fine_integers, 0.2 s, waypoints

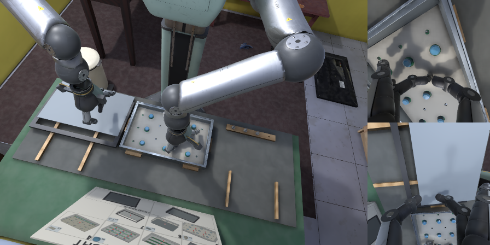R 484 -197 947, 0 0 -100, -100 0 0, 28, tips 0 -24 145, 23 101 131, 0 22 147, -23 101 131. L 483 108 872, -9 9 -99, 86 -49 -12, 5, tips 0 15 129, 23 -86 142, 0 -8 130, -23 -79 145. Base. Camera 791 114 1608, -48 -1 -88, -21 97 11
48409,-19745,94660,-22192,22194,51,2825,0,-2411,14482,2303,10074,13090,0,2183,14668,-2303,10066,13097,48284,10797,87180,-26119,-15139,431,493,0,1486,12912,2303,-8629,14179,0,-777,12983,-2303,-7914,14496,0,0,0

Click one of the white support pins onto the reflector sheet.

48422,-19718,94643,-22203,22203,34,2825,0,-2419,14513,2303,10325,12847,0,2218,14677,-2303,10332,12839,48188,10880,86251,-26115,-15142,448,0,0,781,12510,2303,-8842,14033,0,31,12524,-2303,-7905,14502,7,1,0
